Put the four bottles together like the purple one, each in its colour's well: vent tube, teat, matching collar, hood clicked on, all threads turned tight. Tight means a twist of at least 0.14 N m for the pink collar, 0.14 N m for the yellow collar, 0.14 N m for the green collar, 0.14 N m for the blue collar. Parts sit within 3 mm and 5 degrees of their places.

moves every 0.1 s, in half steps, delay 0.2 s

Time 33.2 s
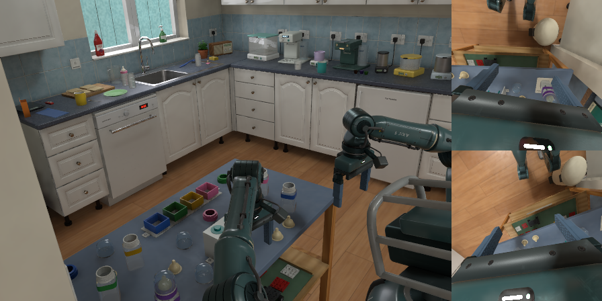C525 R578644469500600500422500437110e648614472 L506655430501600500421500438110e496618357

hold
R500496500 L500496500
R500486500e500486500 L500486500e500486500
R500472500e500470500 L500472500e500470500
R500460500e500460500 L500460500e500460500
R500450500e499458499 L500450500e501458501
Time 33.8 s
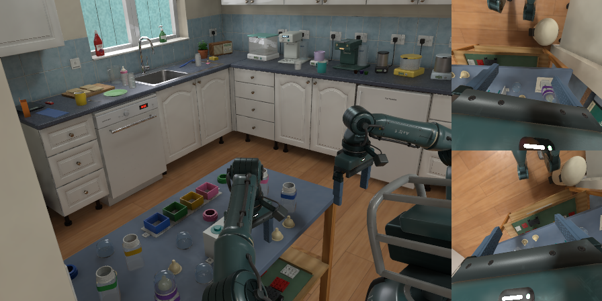C525 R578640469500600500422500437110e648611471 L506651430501600500421500438110e496615357

R500450500e499458499 L500450500e501458501
R500458500e500460500 L500458500e500458500
R500460500e500460500 L500460500e500458500
R500460500e500460500 L500460500e500460500
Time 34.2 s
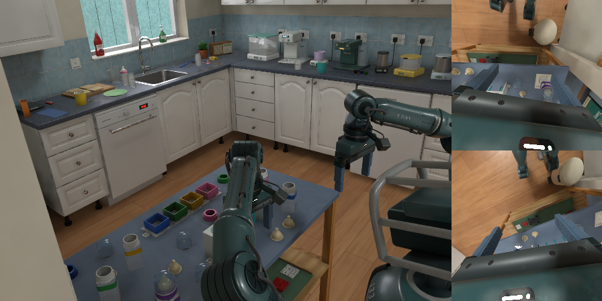C525 R578631469500600500422500437110e647604471 L506642430501600500421500438110e497608358

R500460500e500460500 L500460500e500460500
R500460500e500460500 L500460500e500460500
R500462500e500460500 L500460500e500460500
R500462500e500460500 L500462500e500460500
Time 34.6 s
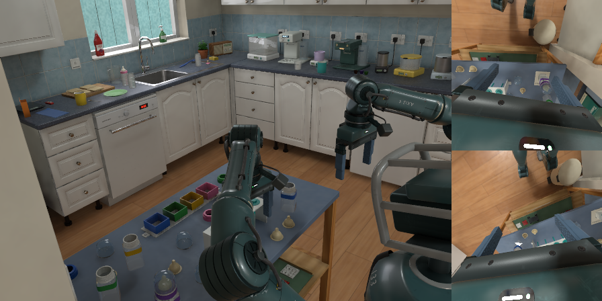C525 R578622469500600500422500437110e647595471 L506633430501600500421500438110e497599358

R500462500e500460500 L500462500e500460500
R500468500e501462501 L500468500e499462499
R500478500e504468504 L500478500e497468497
R500492500
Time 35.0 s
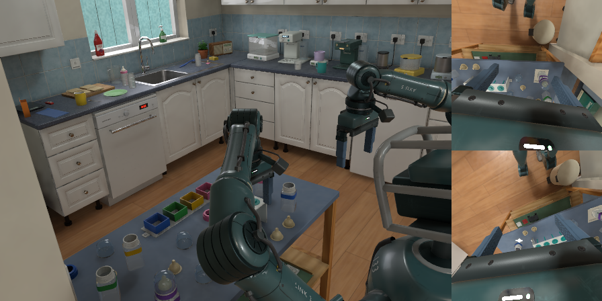C525 R578613469500600500422500437110e647584471 L506624430501600500421500438110e497588357

hold
hold
hold
hold
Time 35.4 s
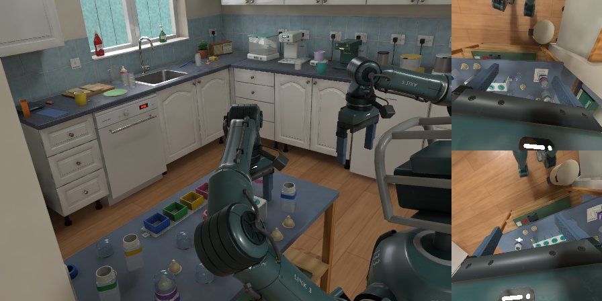C525 R578612469500600500422500437110e648582472 L506623430501600500421500438110e496586357

hold
B502497496
B504492490
B507487485
B509483480
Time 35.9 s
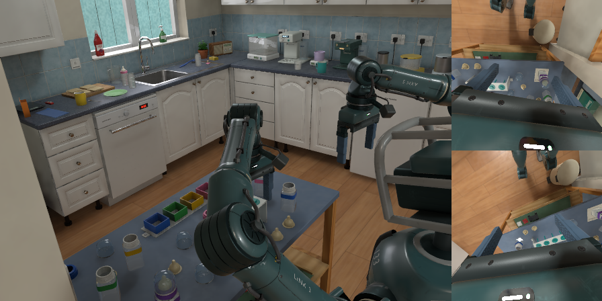C525 R579612470500600500421501438110e650582472 L507623432501600500420501439110e497586360

B511479474
B513475469
B515472465
B516469462
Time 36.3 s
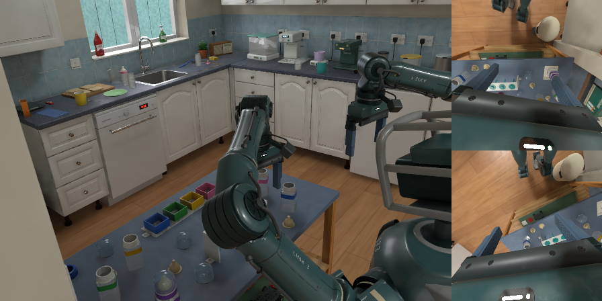C525 R591612481500600500417500445110e661582478 L515623449501600500416501446110e499586377

B517466459
B517465457
B518464455
B519462454
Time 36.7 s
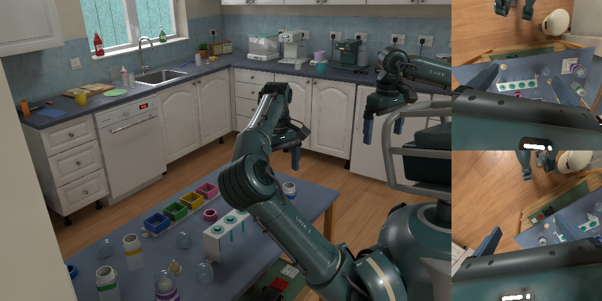C525 R610612496500600500410500455110e679582484 L532623473501600500410500457110e507586405

B519462454
B518463455
L501500499 B517465457
B517467459
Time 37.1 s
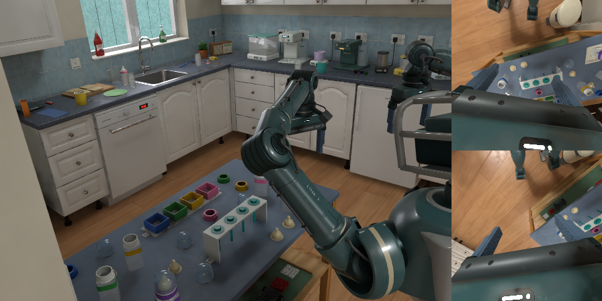C525 R635612510500600500405500469110e701582488 L554623499500600499405500470110e519586434

B516469461
B514472465
B513475469
B511479475
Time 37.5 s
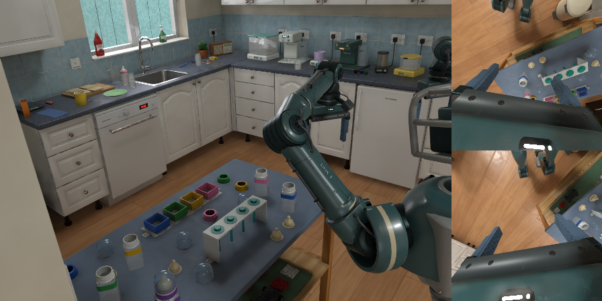C525 R657612519500600500402500480110e720582489 L575623518500600499402500482110e533586457

B509483479
B507488484
B504492490
hold
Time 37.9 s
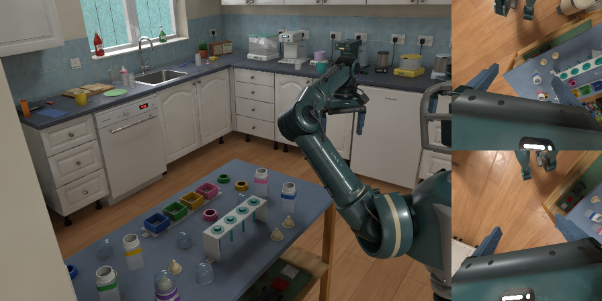C525 R670612523500600500401500487110e731582489 L588623527500600499401500488110e542586470

B504497498
B512493497
B521487494
B530482492
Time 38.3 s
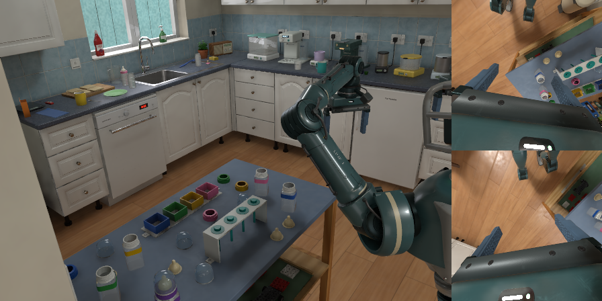C525 R671611523500600500401500488110e732582489 L590623528501600500401501489110e543586472

B537477489
B543472488
B548469486
B553466485
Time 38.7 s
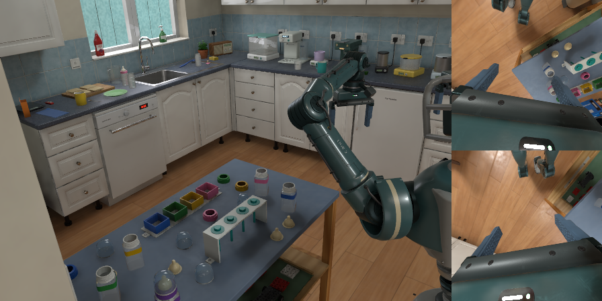C525 R681612538500600500400500491110e739582500 L599623545501600500400501492110e550586487

B555465484
B556464484
B555465484
B553466485
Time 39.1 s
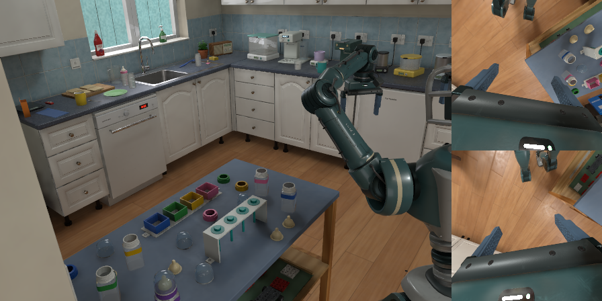C525 R700612564500600500400500496110e758582525 L619623576500600500400500497110e568586523

B549468486
B545471487
B539475488
B533480490
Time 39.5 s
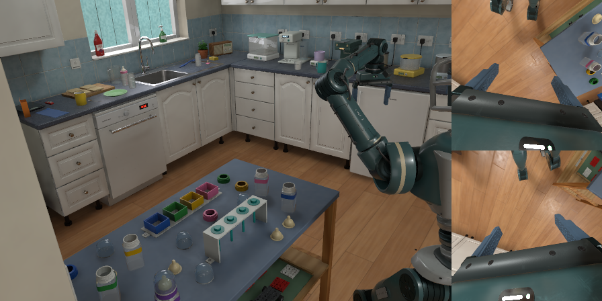C525 R718612586500600500400500501110e774582544 L638623601500600499400500502110e584586550

B525484493
B517489496
B508495498
B507498501
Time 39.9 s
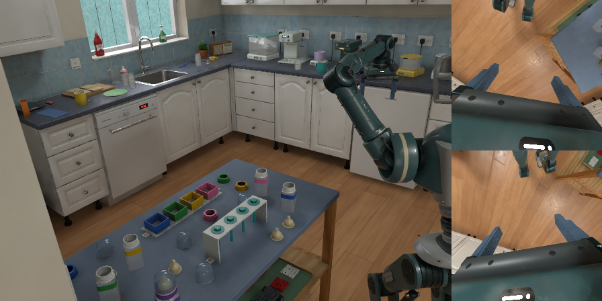C525 R728612596500600500400500503110e782582553 L648623614500600499400500504110e593586564

B517495505
B533490510
B545486513
B550484515
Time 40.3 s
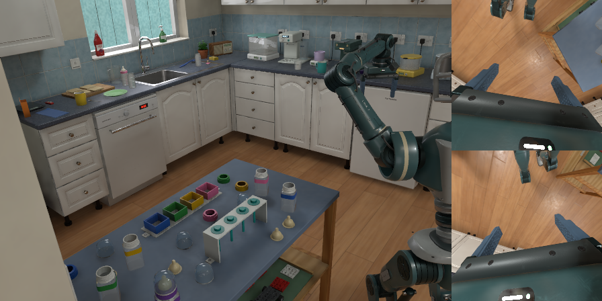C525 R728611603500600501400500501110e784582562 L648622619501600500400501503110e595586570

B547484514
B539487512
B526492508
B511497504
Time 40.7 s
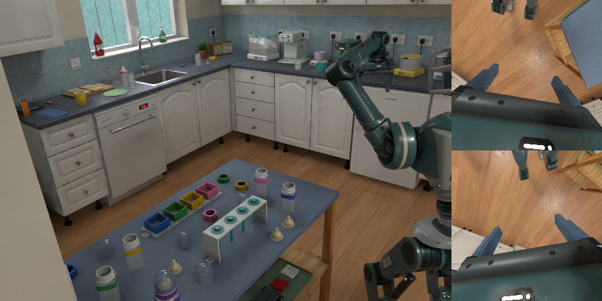C525 R732612627500600500400500497110e790582586 L652623639500600499400500498110e600586587

B503500502
B503500503
B509500506
B515499510
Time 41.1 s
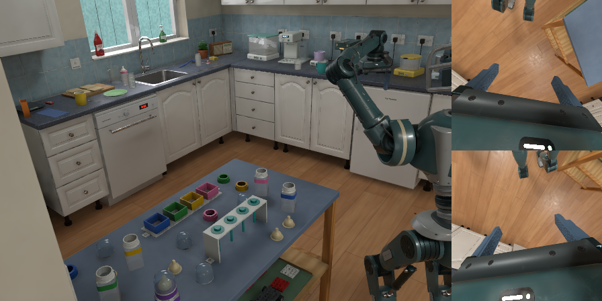C525 R732611630500600500400500496110e790582591 L651622641500600500400500497110e600586589

B519499513
B523499516
B527498518
B531498521
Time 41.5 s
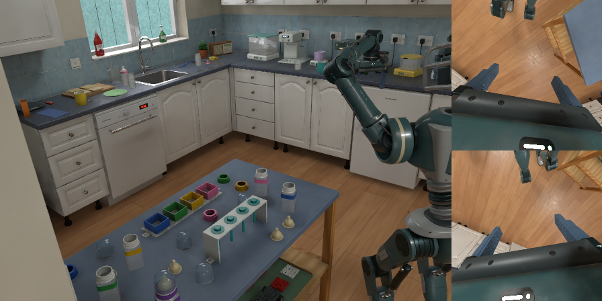C525 R729612639500600500400500492110e788582603 L648623648500600500400500493110e599586593

B535498524
B539498526
B542498528
B545499531
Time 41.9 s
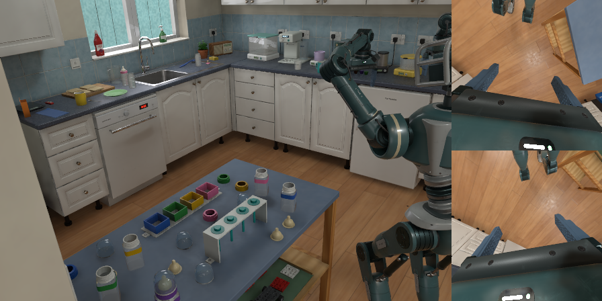C525 R724612654500600500401500486110e786582618 L642623657500600500401500487110e597586599

B548499533
B552498535
B555498537
B557498539
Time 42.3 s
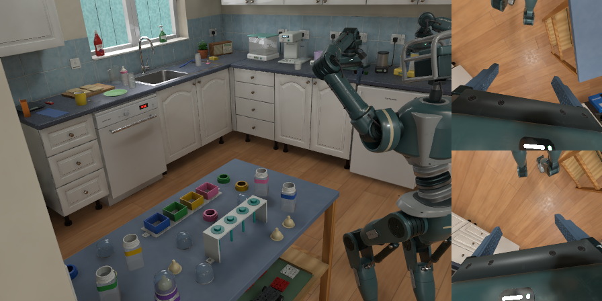C525 R711611680500600500403500475110e776582654 L629623674501600500403500476110e591586612

B559498541
B562499542
B564499544
B566498545
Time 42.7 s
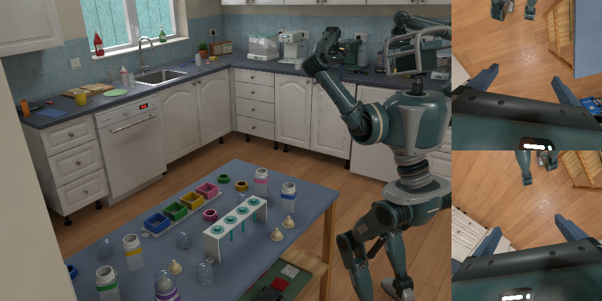C525 R694612707500600500407500463110e761582689 L613623691500600500407500464110e583586625

B568498546
B570498547
B572499549
B572499549
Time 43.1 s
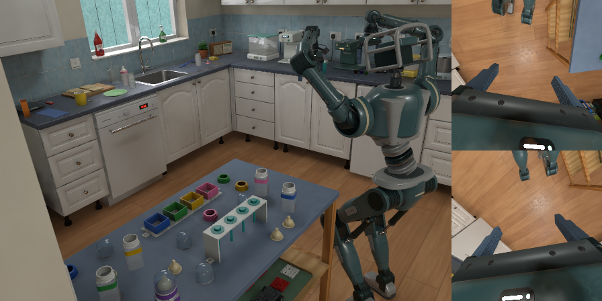C525 R670612735500600500413500450110e739582727 L593623708500600500413500451110e572586638

B573499550
B573498550
B573498550
B574498551
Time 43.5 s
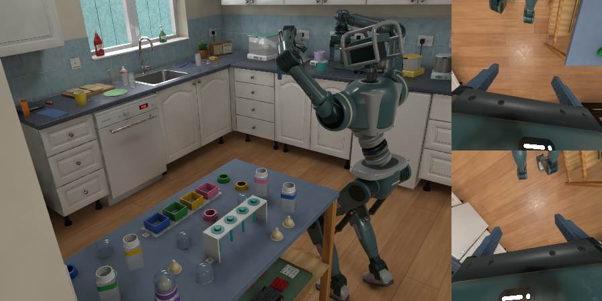C525 R644612758500600500421500439110e717582755 L571623721501600500420500440110e562586647

B574499551
B574499550
B573499550
B571498549
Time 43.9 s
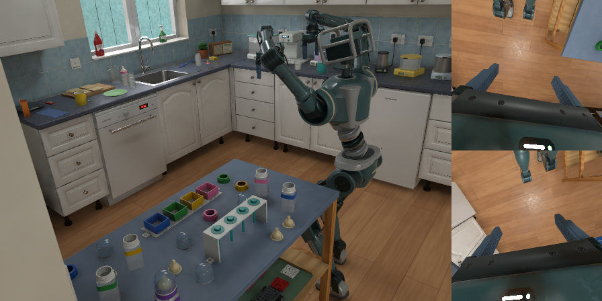C525 R606612783500600500433500426110e674582796 L541623733501600500432500427110e542586660

B571498548
B570498547
B568498546
B567499546
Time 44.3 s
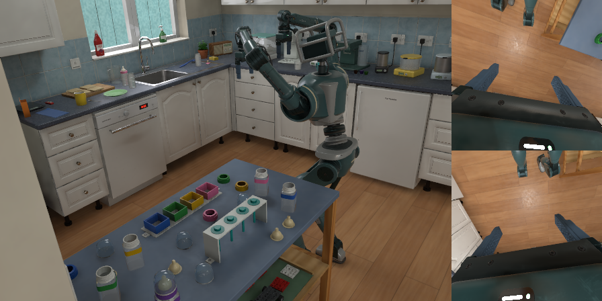C525 R575612796500600500443500418110e646582816 L517623739501600500442500418110e530586665

B564499544
B562498542
B560498541
B557498539
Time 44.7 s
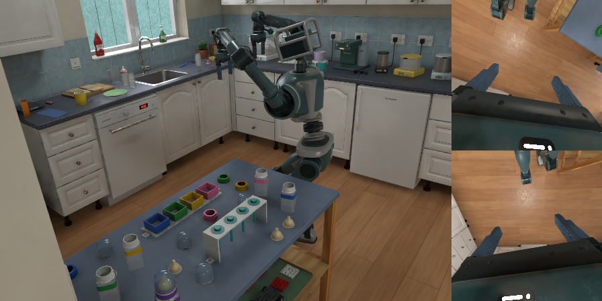C525 R540612806500600500455500411110e607582836 L491623741501600500454500411110e514586670

B555498537
B552498535
B548499533
B544499531
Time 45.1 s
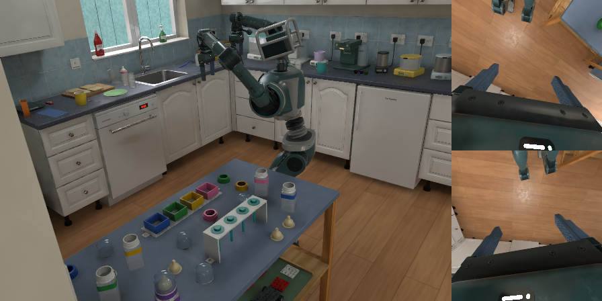C525 R507612811500600500467500406110e564582850 L466623740501600500466500406110e497586673

B541498528
B538498526
B534498523
B531498521
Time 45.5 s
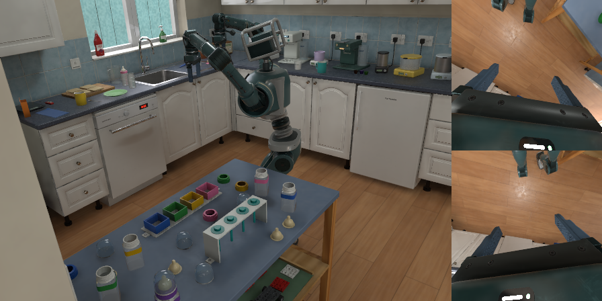C525 R484612812500600500476500403110e538582856 L450623737501600500475500403110e487586673

B526499518
B522499515
B518499512
B514499510
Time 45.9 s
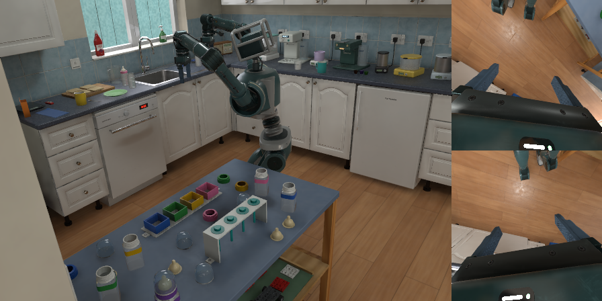C525 R471612811500600500481500402110e524582858 L441623735501600500480500402110e481586673

B510500507
B506500504
B503500502
B504499504
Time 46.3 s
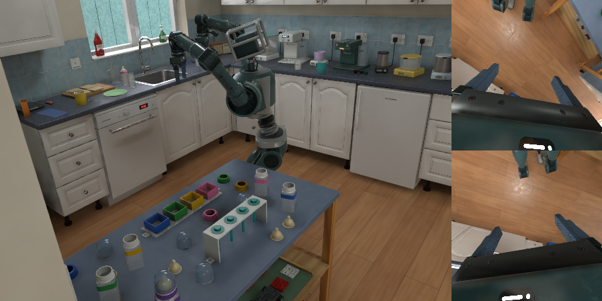C525 R463612810500600500484500401110e514582859 L436623733501600500482500402110e477586673

B509499510
B516499517
B523499524
B529498530
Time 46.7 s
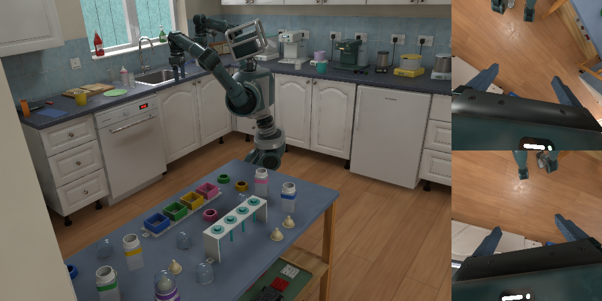C525 R460611810500600500486500401110e511582859 L434623732500600500485500401110e477586673

B534498536
B539498541
B543498546
B548499552
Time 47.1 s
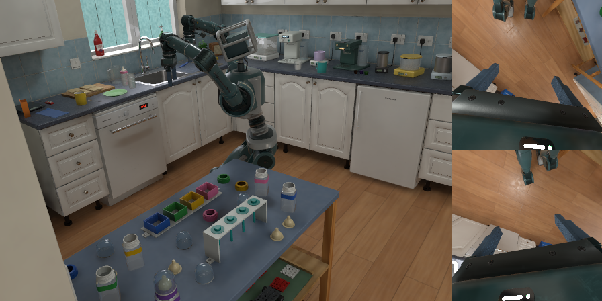C525 R442612805500600500496500400110e490582859 L424623725500600500494500400110e473586670

B553499557
B557498561
B560498564
B564499568
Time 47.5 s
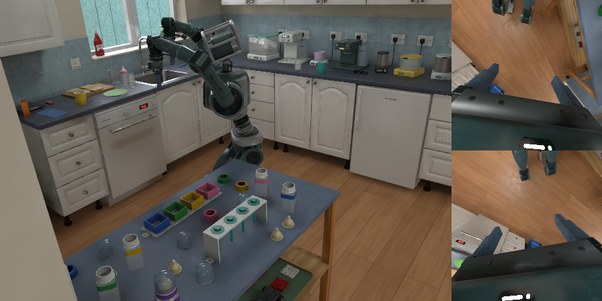C525 R410612790500600500515500401110e443582852 L408623708500600501513500401110e465586663

B566499570
B568499572
B570499574
B572499576
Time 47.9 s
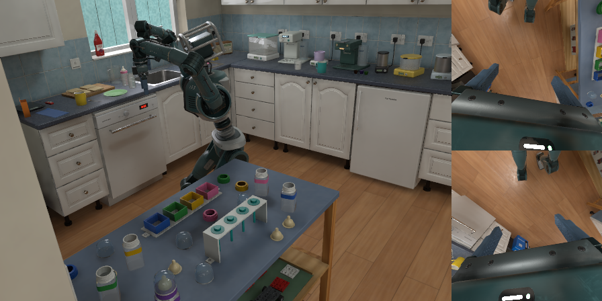C525 R382612770500600500533500406110e408582839 L394623689500600501532500405110e460586657

B572499577
B571500577
B571500576
B570499575
